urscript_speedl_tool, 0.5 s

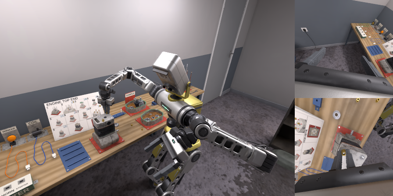R -278 656 988, 0 100 0, 96 0 -28, 13. L 36 472 395, -79 58 -22, -27 0 96, 110. Base. Camera 893, 2 47 88, 100 -4 0

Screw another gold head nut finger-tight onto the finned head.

speedl(in_tool([0.002, -0.001, 0.000, 0.00, 0.00, -0.01]), a=5) # right
rq_move(190) # right
speedl(in_tool([0.000, 0.000, 0.000, 0.00, 0.00, 0.00]), a=5) # left
rq_move(0) # left
set_base([0.000, 0.000, 0.000])
